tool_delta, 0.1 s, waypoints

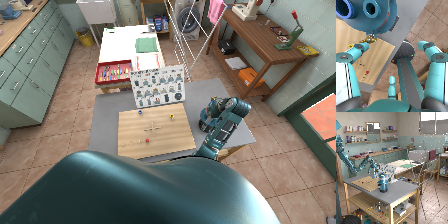R 245 618 336, -1 100 0, 13 0 -99, 125, tips 0 -67 154, 63 36 153, -63 37 152. Base. Head 34 57. Camera 899, 0 84 54, 100 0 0

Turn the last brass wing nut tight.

R515491500500500500505t500492499i500500500m500500500 B500500500 E499500
